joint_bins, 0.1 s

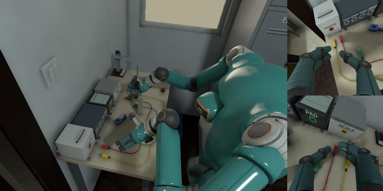R joints 33 25 -21 118 9 -93 103, 531 -171 65, 70 -1 -71, 29 -91 29, 20, tips 0 -19 146, 12 18 147, -12 18 147. L joints 51 59 -43 137 -144 96 -40, 453 195 125, 67 2 -74, -29 -91 -28, 20, tips 0 19 146, 12 -18 147, -12 -18 147. Torso joints 484. Base. Camera 300 606 745, 15 -74 -65, -97 -23 4

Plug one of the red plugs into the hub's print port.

126 131 126 124 129 135 130 40 128 128 128 128 128 128 128 128 128 128 128 128 128 128 128 128 41 128 128 128 128 128 128 128 128 128 128 128 128 128
